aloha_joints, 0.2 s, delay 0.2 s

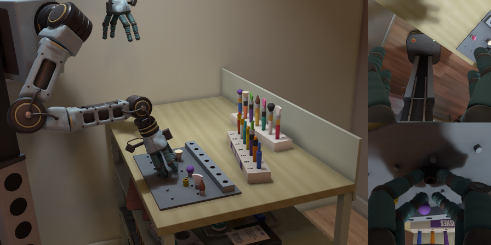R joints -46 -1 30 131 11 -70 -63, 221 -431 32, 24 -27 -93, 75 66 0, 14, tips 18 -15 131, 19 16 131, -19 11 131, -19 -10 131. L joints 108 3 -86 83 -73 97 -9, 406 -70 390, 0 0 -100, 0 -100 0, 112, tips 19 66 131, 19 -66 131, -19 -66 131, -19 66 131. Torso joints 791. Base. Camera -635 -1209 610, 72 60 -35, 62 -78 -5
[1.883, 0.059, -1.503, 1.446, -1.270, 1.692, -0.154, 1.00, 0.019, 0.066, 0.131, 0.019, -0.066, 0.131, -0.019, -0.066, 0.131, -0.019, 0.066, 0.131, -0.796, -0.019, 0.521, 2.287, 0.189, -1.228, -1.095, 0.13, 0.018, -0.015, 0.131, 0.019, 0.016, 0.131, -0.019, 0.011, 0.131, -0.019, -0.010, 0.131, 0.791, 0.000, 0.000, 0.000]

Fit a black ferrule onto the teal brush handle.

[1.883, 0.060, -1.503, 1.446, -1.270, 1.692, -0.154, 1.00, 0.019, 0.066, 0.131, 0.019, -0.066, 0.131, -0.019, -0.066, 0.131, -0.019, 0.066, 0.131, -0.796, -0.020, 0.521, 2.286, 0.188, -1.227, -1.095, 0.10, 0.018, -0.013, 0.130, 0.019, 0.012, 0.130, -0.019, 0.004, 0.129, -0.019, -0.004, 0.129, 0.791, 0.000, 0.000, 0.000]
